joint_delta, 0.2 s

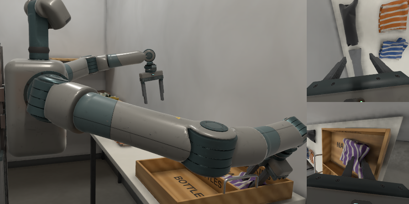R joints 76 51 -77 71 -65 79 -165, 687 -329 36, 0 57 -82, 0 -82 -57, 28. L joints 103 57 -91 79 91 -92 -68, 688 489 190, 17 1 -99, -99 0 -17, 93. Torso joints 605. Base. Camera 10 -1048 445, 40 90 -16, 92 -40 4

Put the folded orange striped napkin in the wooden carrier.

R502499500503500500505500 B500500500
